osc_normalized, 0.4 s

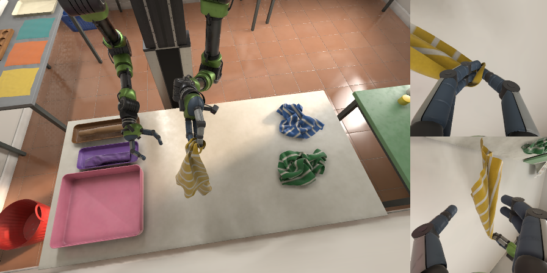R 469 -110 281, 75 64 -17, -65 76 0, 79, tips 0 -49 146, 12 48 147, -12 47 147. L 599 94 567, 100 1 -8, 7 34 94, 0, tips 0 5 146, 12 -5 148, -12 -8 147. Base. Camera 822 88 1057, -44 5 -90, 14 99 -1

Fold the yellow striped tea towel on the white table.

[0.000, 0.000, 0.000, 0.000, 0.000, 0.000, -0.27, 0.000, 0.000, 0.000, 0.000, 0.000, 0.000, 0.000, 0.000, 0.000, 0.000, 0.000, 0.000, 0.000, 0.000, 0.000, 1.00, 0.000, 0.000, 0.000, 0.000, 0.000, 0.000, 0.000, 0.000, 0.000, 0.000, 0.000, 0.000]
